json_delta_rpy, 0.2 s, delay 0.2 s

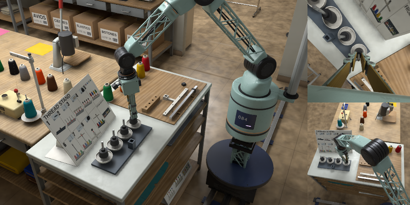R 650 -500 114, -6 6 -100, -69 -73 0, 19. Camera 1784 256 1155, -71 -40 -58, -48 88 0

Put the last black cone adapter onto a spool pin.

{"arm": {"grip": 0.00}}
